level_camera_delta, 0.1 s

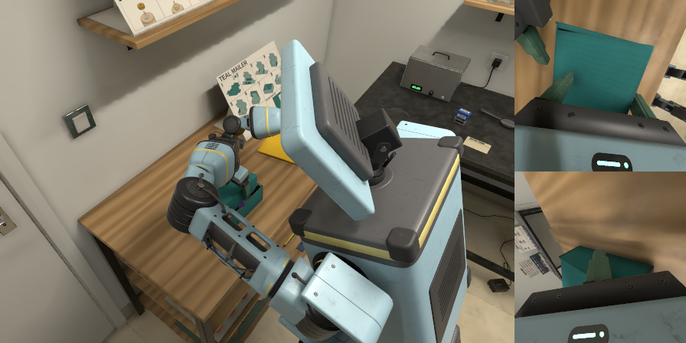R -163 943 893, -41 72 -57, 42 70 58, 0. L -71 892 803, 9 98 20, 80 5 -60, 92. Base. Camera 1802, 1 72 70, 100 -1 0

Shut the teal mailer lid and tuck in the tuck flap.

R499501501500500500501 L503520498494500492498 B500500500
